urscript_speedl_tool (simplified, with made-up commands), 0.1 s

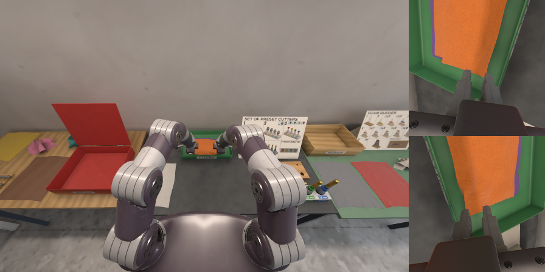R 98 746 551, 0 90 44, -1 -44 90, 19. L -83 746 552, 0 91 42, -1 42 -91, 19. Base. Head 0 48. Camera 838, 0 74 67, 100 0 0

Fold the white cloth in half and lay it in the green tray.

right: speedl(in_tool([0.003, -0.002, -0.104, 0.00, 0.00, 0.00]), a=5)
right: rq_move(203)
left: speedl(in_tool([0.000, 0.004, -0.108, 0.00, 0.00, 0.00]), a=5)
left: rq_move(203)
set_base([0.000, 0.000, 0.00])
set_head([0.00, 0.00])
